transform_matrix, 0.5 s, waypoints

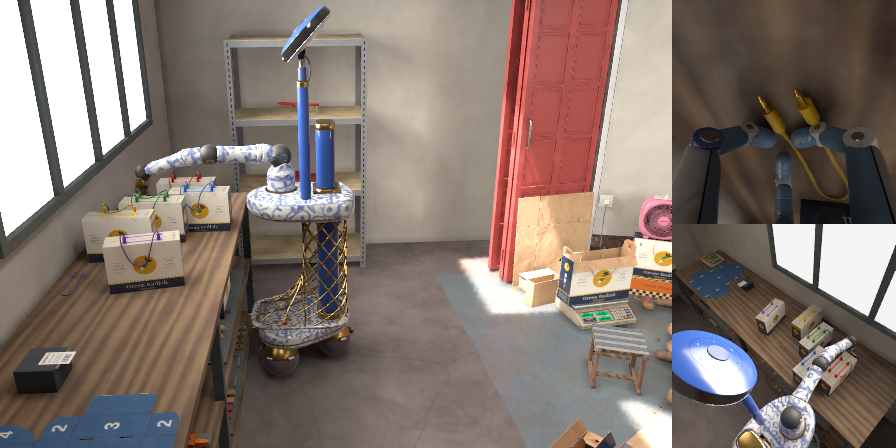R 750 115 6, 19 13 -97, -75 65 -6, 20, tips 0 -18 132, 15 8 132, -16 9 132. Base. Camera -55 2855 1039, -5 -93 -36, -100 6 -1
matrix: -0.628 -0.754 0.194 0.750 -0.745 0.654 0.130 0.115 -0.225 -0.063 -0.972 0.006; gripper: 0.020; thumb: 0.000 -0.018 0.132; index: 0.015 0.008 0.132; middle: -0.016 0.009 0.132
base: 0.000 0.000 0.000

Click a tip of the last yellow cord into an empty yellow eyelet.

matrix: -0.628 -0.753 0.196 0.749 -0.744 0.655 0.130 0.113 -0.227 -0.064 -0.972 0.003; gripper: 0.007; thumb: 0.000 -0.011 0.132; index: 0.009 0.006 0.132; middle: -0.010 0.005 0.133
